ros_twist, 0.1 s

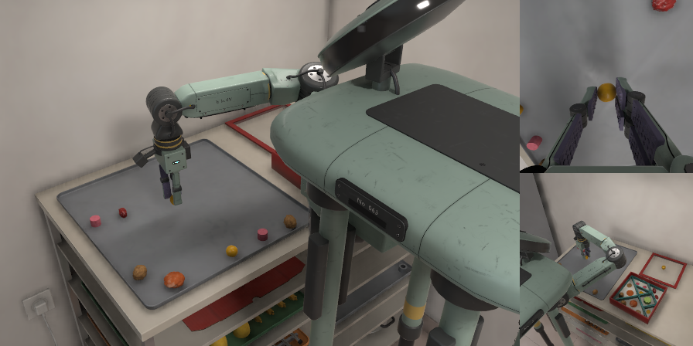R 634 153 84, 3 -1 -100, 99 -14 3, 25. Base. Camera -371 615 868, 68 -49 -55, -59 -81 -1

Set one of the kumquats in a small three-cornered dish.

twist: {linear: {x: -0.021, y: -0.270, z: 0.040}, angular: {x: -0.04, y: -0.08, z: -1.04}}
gripper: {position: 0.022}
cmd_vel: {linear: {x: 0.000, y: 0.000}, angular: {z: 0.00}}
